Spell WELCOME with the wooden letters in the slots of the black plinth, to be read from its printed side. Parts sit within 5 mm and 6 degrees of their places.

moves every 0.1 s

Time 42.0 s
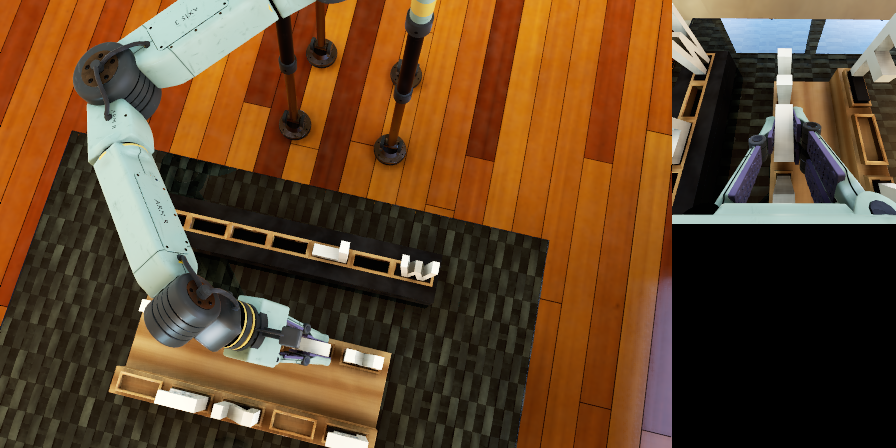C576 R495730260563576485477500403018e425701352

hold
R500494500500503500500
R500487500500506500500
R500482500500510500500
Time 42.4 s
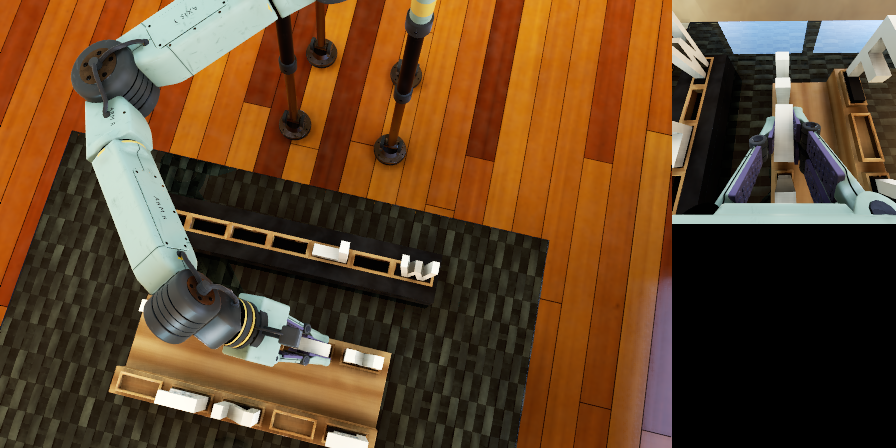C576 R495728260562576482473500404017e424700353

R499481500500514500500
R500479501500518500500
R500478504500519500500
R500478507500520500500
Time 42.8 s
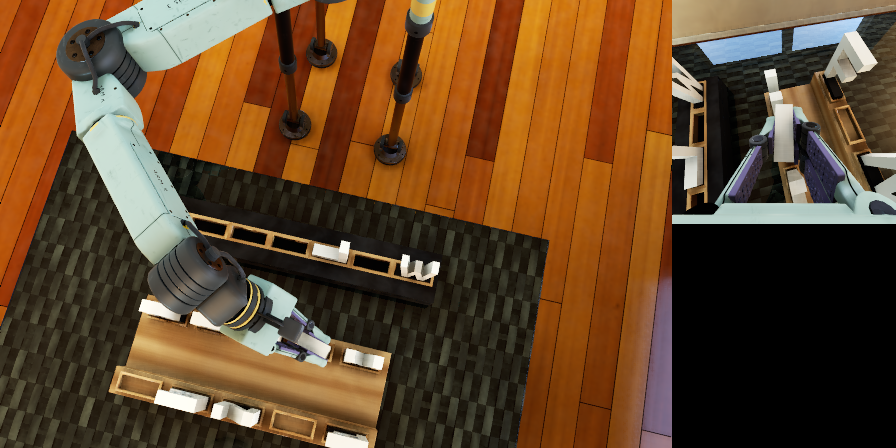C576 R495721261557577471454500411017e421694358

R499479509500520499500
R497480511500520499500
R495482512500520499500
R493483513500520500500
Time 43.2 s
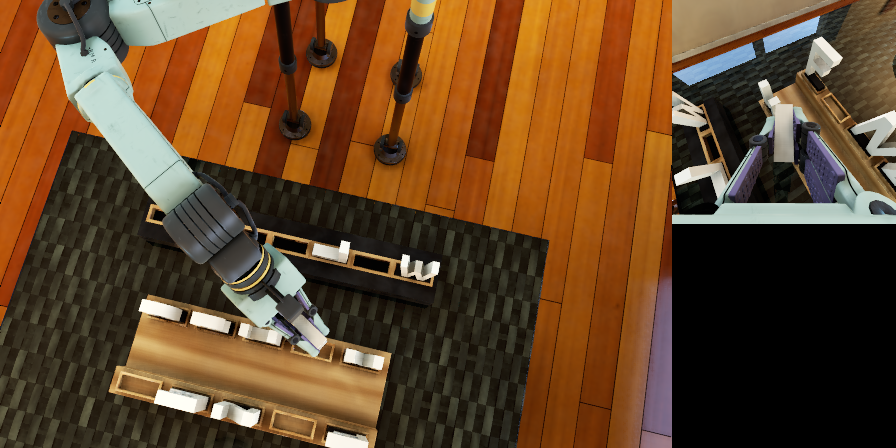C576 R494711265545576453428500431017e417686366

R492485514501520500500
R490486514501520500500
R488487514500520500500
R487489515500521500500e497482517
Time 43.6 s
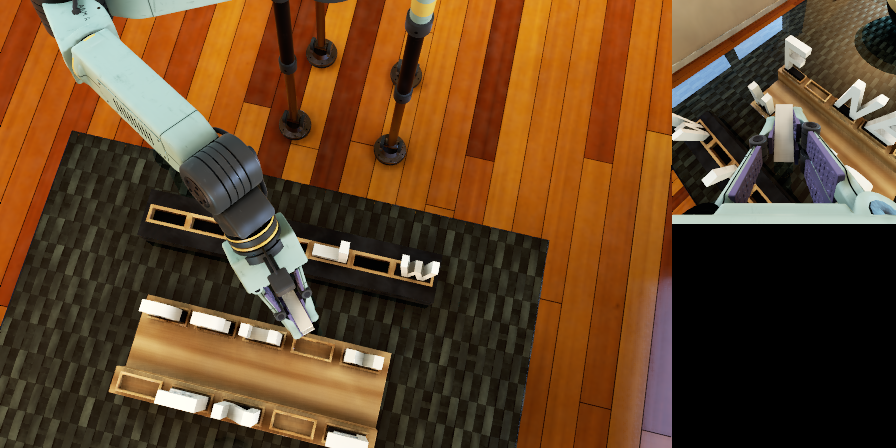C576 R490705271530576443411500454017e415676374

R486490515500521500500
R484491514501520500500
R483492514501520500500
R482493513500520500500
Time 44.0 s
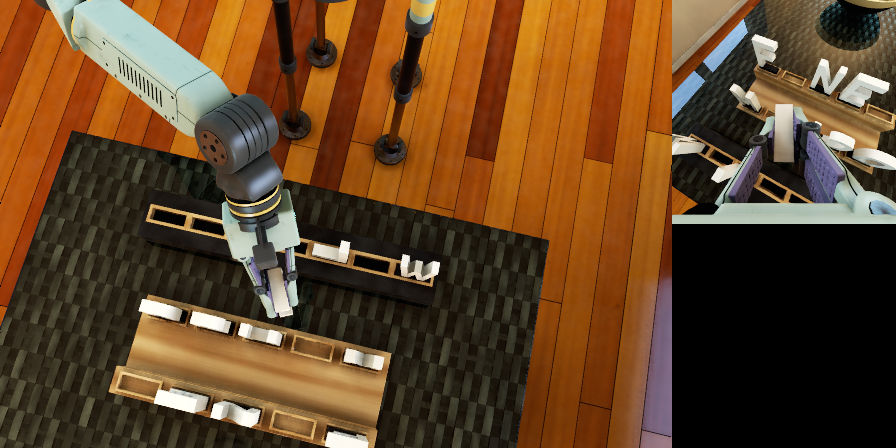C576 R484702277512577437402500482017e414669380

R482495514500520500500
R481495513500520500500
R481496513501521500500
R481497513501521500500
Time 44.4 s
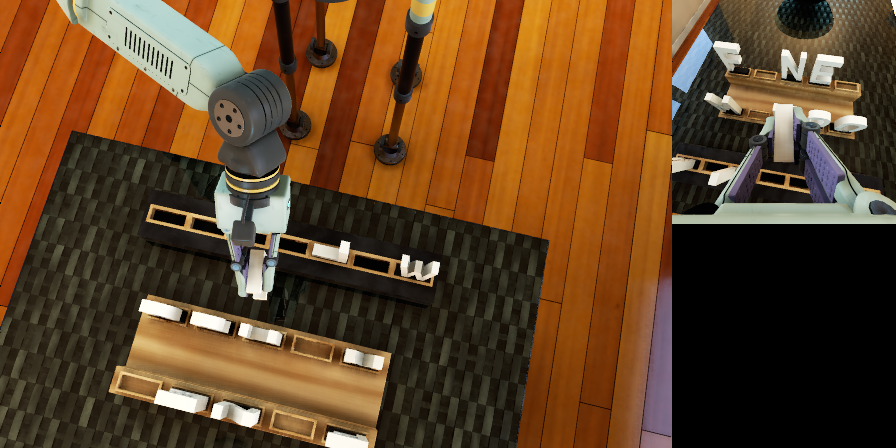C576 R476699283493577436401500511017e415662384

R481497513500520500500
R480498512500520500500
R480499512500520500500
R480500512501521500500
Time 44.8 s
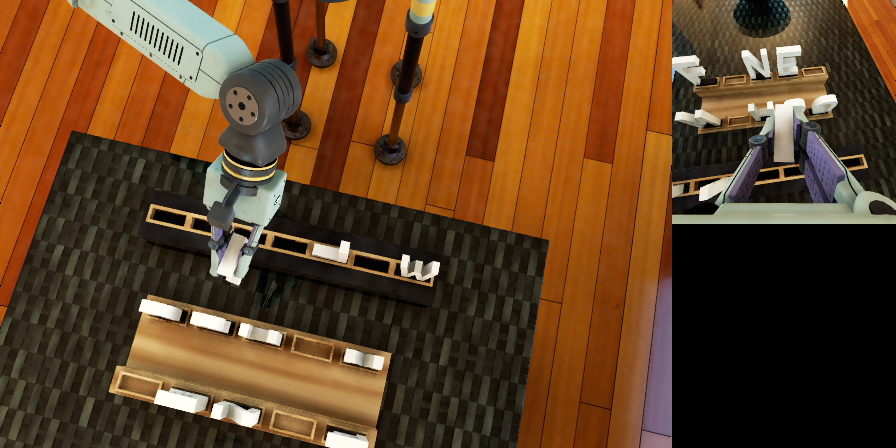C576 R468699288475577441408501539017e417656386

R480500513501521500500
R480500512500520501500
R479501512500520501500
R479502512500520500500
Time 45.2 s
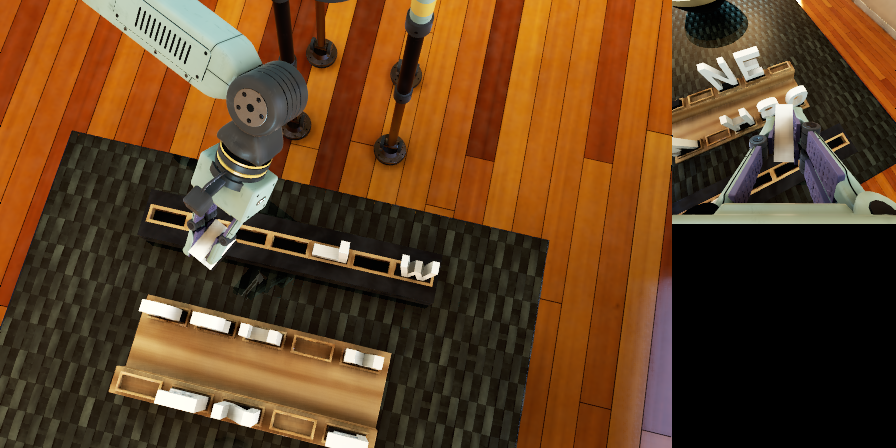C576 R459699293459577451423500564017e419651386

R479502512500521500500
R480503513501521500500
R481504513501520500500
R481504512500520500500
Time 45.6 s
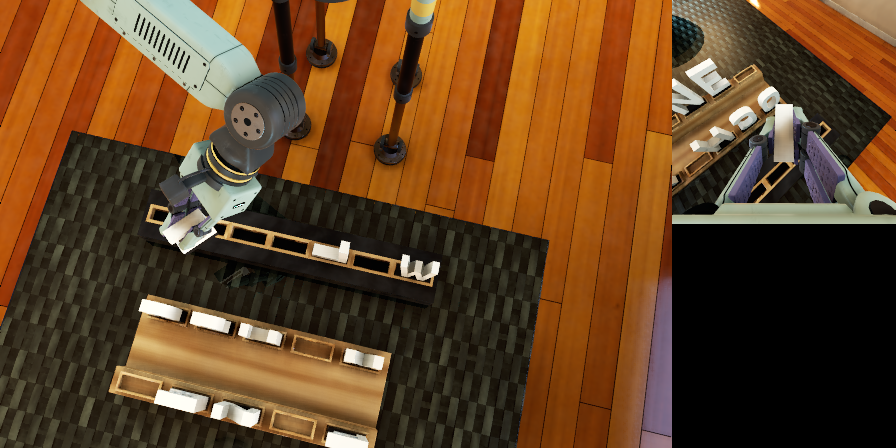C576 R451700299447577465445500584017e420647385

R480505512500521501500
R481506512501521501500
R482507513501520500500
R483508513500520500500
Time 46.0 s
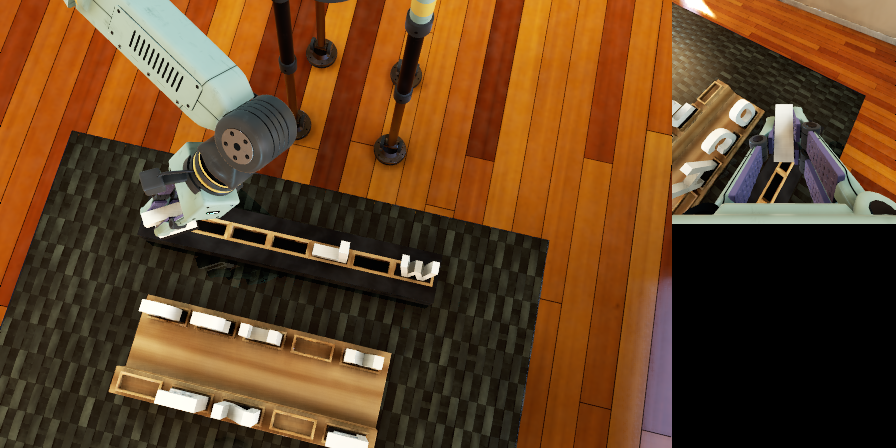C576 R443703304438577483472500596017e422645382

R484510513500520500500
R485512513500520500500
R486513513500520500500
R489514512500520500500
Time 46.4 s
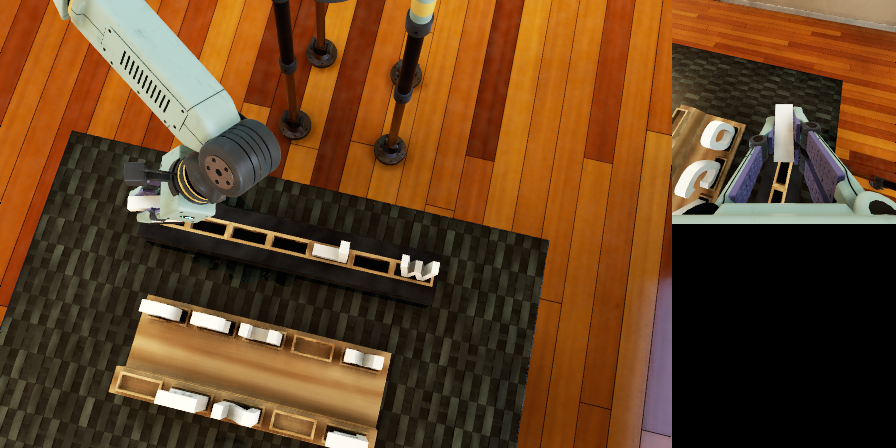C576 R436707309436577501501500600017e422646380

R492515511500518500500
R496516508500513500500
R498517506500509500500
R499513503
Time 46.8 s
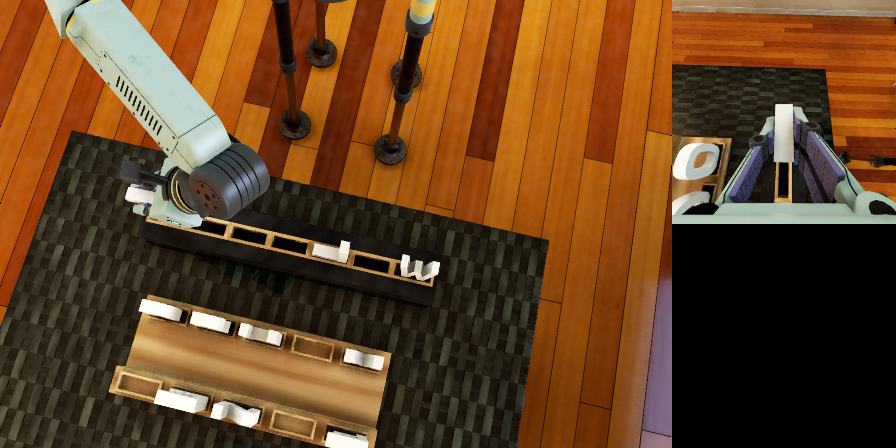C576 R434714313437577514521500598017e421649377

R500509501
R500504500
R500501500500500500500
R500500500
hold
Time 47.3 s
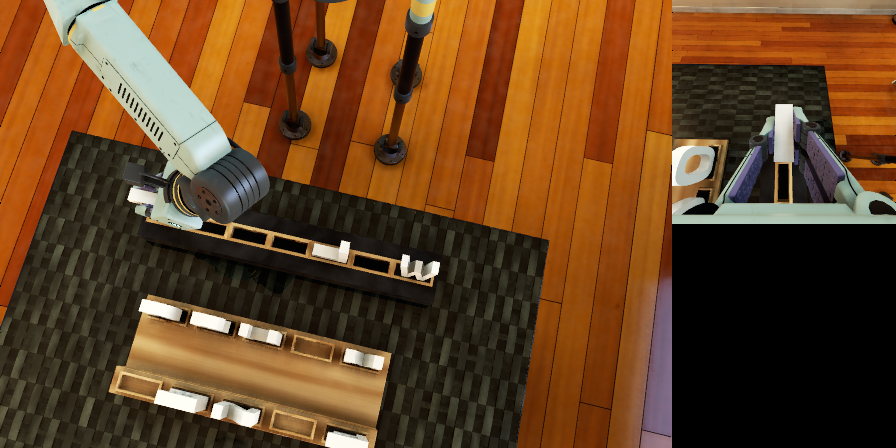C576 R434716313438577515523500597017e421650376

R500501500
R500506500
R500513500
R500516500
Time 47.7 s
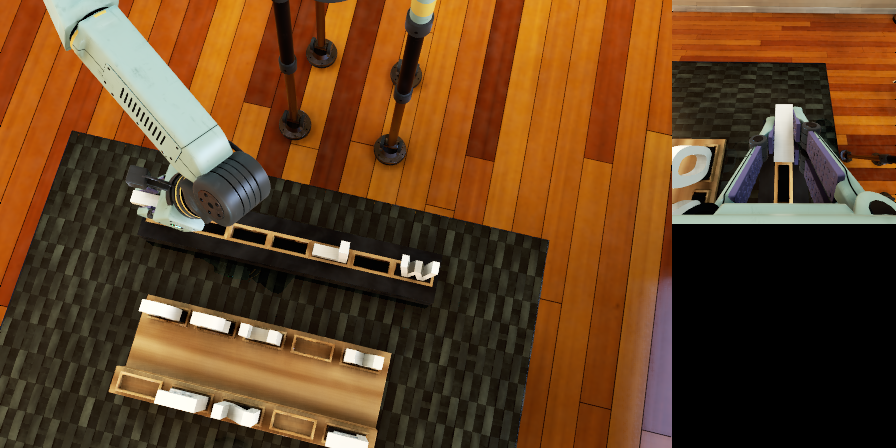C576 R434720313437577515523500597017e420651375

R500515500
R500512500
R500509500500500500511
R500505500
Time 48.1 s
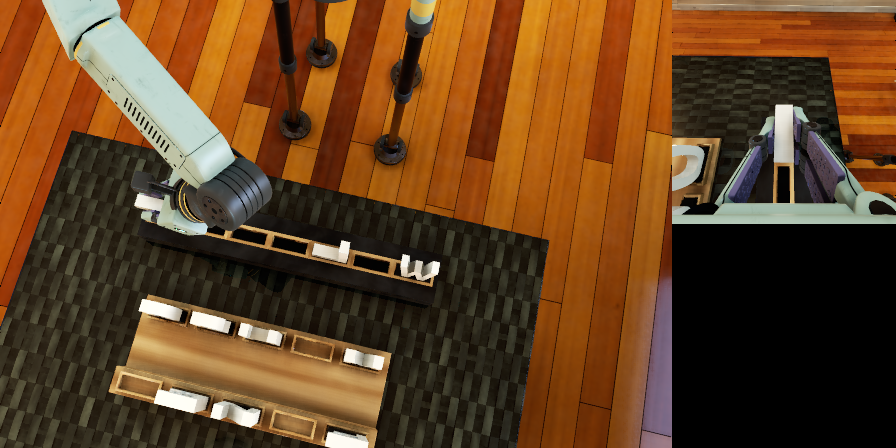C576 R434725313437577515523500597020e420654374

hold
hold
hold
hold
hold
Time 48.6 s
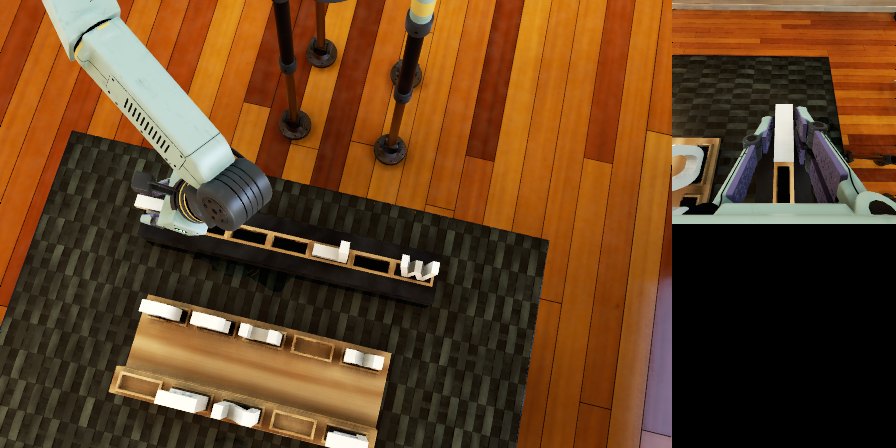C576 R434725313437577515523500597028e420654374

R500492500500500500508
R501482500
R504470500e503488505
R507464499
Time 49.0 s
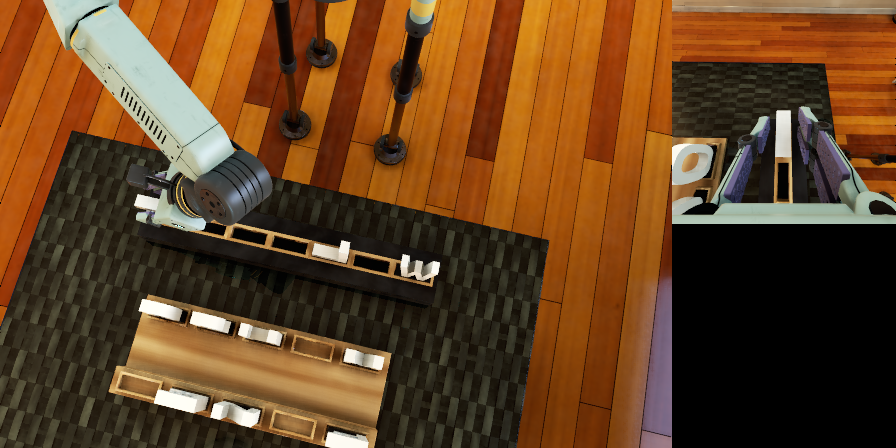C576 R435716313438577514522500597036e420651375

R512467493
R517475485
R521485472
R524492461
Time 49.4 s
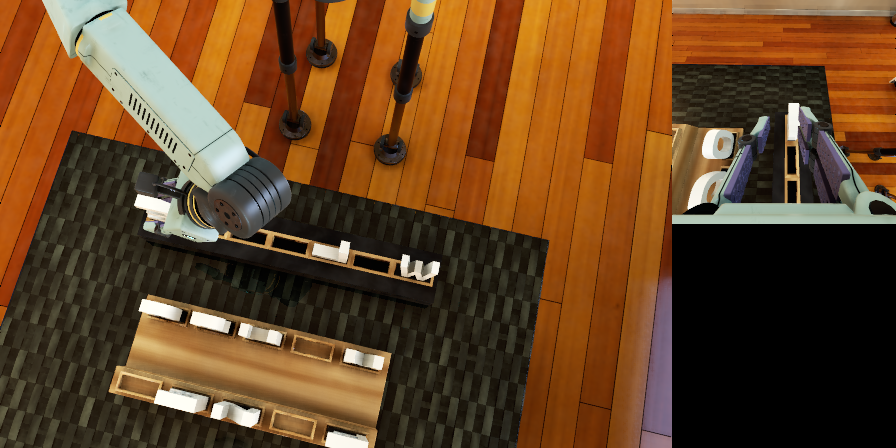C576 R442706305438577515523500597036e425646369

R523497453
R520500452
R517503451
R515507451499500500500
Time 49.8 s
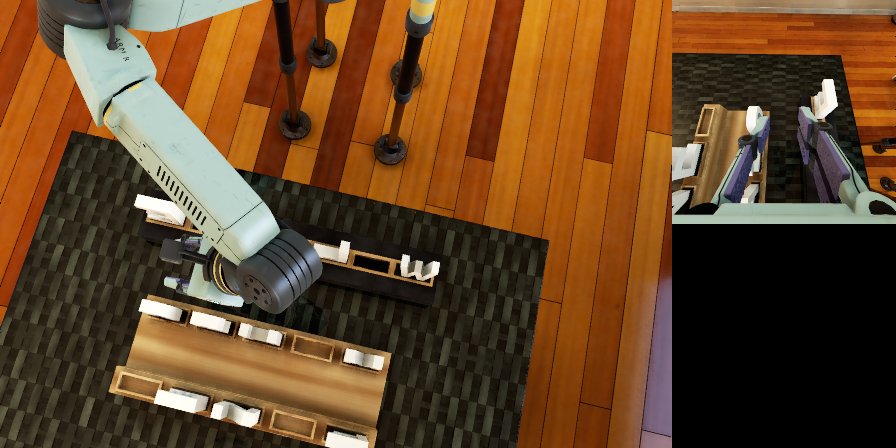C576 R451707285438577516523499597036e434648349

R513513455e526505464
R510517461e524505470
R506517474e516506480
R502516488
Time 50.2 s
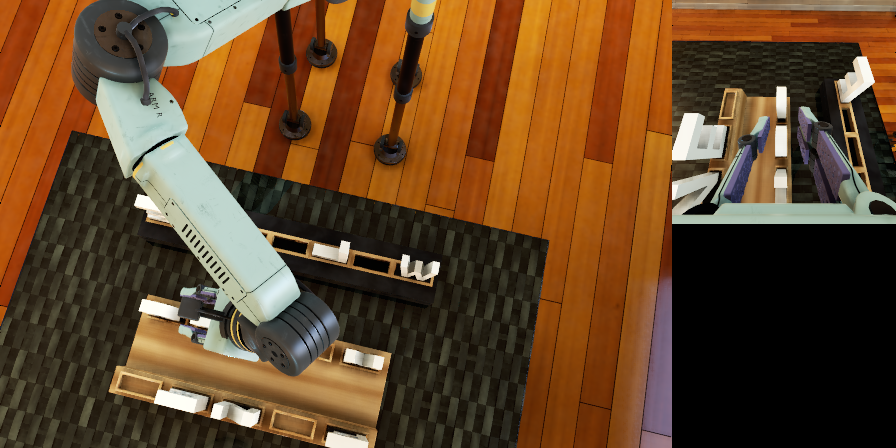C576 R454713271438577516524499597036e443651336

R500512496
R500508499
R500504500
hold
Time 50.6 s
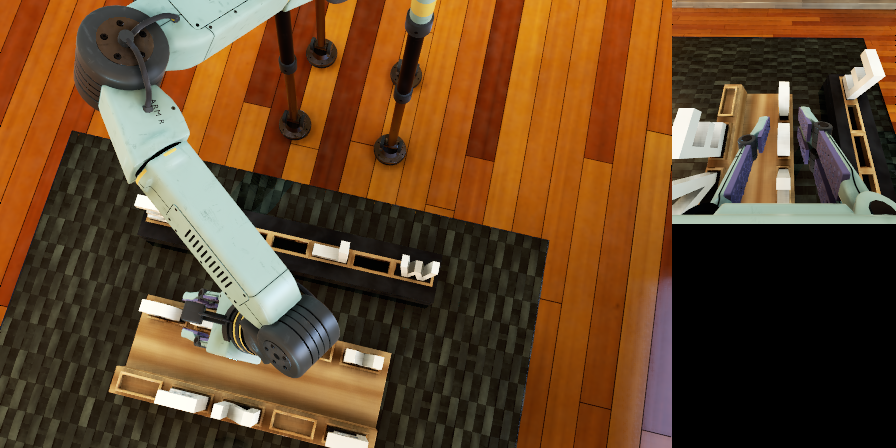C576 R454716270437577515523500597036e443653335

hold
hold
R500511500
R499522500
R499530500
